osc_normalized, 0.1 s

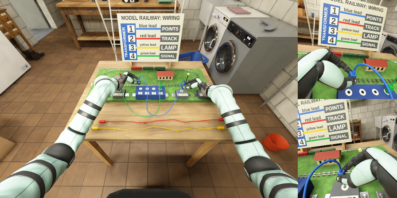R 654 -201 92, 31 76 -57, 94 -33 7, 2, tips 16 28 105, 15 48 106, 6 38 53. L 654 59 129, 24 -80 -56, -97 -25 -6, 2, tips 12 -28 104, 13 -48 105, 6 -38 53. Base. Head 0 40. Camera 153 -1 549, 66 0 -75, 0 -100 0

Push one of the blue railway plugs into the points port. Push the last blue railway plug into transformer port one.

[0.004, 0.002, -0.014, 0.018, -0.006, -0.004, 0.99, 0.000, 0.000, 0.000, 0.000, 0.000, 0.000, 0.000, 0.000, 0.000, 0.007, -0.012, -0.049, -0.018, -0.002, 0.005, 0.99, 0.000, 0.000, 0.000, 0.000, 0.000, 0.000, 0.000, 0.000, 0.000, 0.000, 0.000, 0.000, 0.000, 0.000]
